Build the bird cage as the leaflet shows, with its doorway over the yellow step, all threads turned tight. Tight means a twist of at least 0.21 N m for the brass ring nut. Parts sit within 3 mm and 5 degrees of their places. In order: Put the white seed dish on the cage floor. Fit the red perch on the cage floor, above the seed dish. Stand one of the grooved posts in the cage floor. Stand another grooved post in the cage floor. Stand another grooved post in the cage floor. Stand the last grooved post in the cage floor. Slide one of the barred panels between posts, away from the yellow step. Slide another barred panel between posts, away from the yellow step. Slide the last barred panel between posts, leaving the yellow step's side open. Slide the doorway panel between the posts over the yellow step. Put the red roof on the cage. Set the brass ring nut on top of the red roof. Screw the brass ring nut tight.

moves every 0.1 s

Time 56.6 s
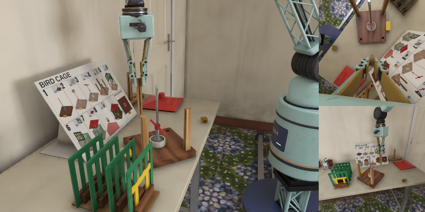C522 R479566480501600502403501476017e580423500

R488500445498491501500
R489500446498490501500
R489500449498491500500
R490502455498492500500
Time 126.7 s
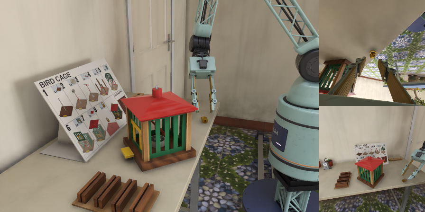C522 R549603503499570429600500499052e577429552

hold
R500500500500500500500
hold
hold
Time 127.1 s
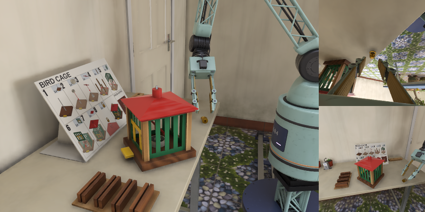C522 R549603503499571429600500499052e577429552

R500506500
R500513500
R500515500500499500500
R501512501
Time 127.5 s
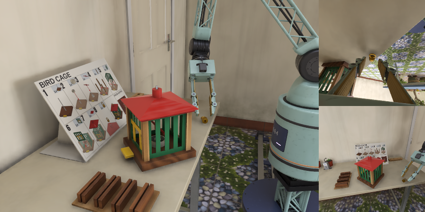C522 R549607503500571429600500500052e573432553

R500511501
R500510500
R500506500
hold
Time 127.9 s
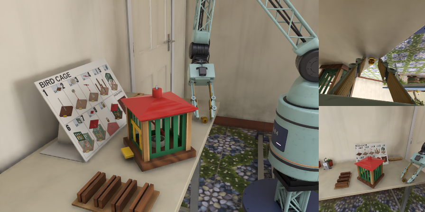C522 R549611503500570429600500500052e570435555

hold
hold
R500500500500500500460
R500500500500500500460
R500500500500500500460
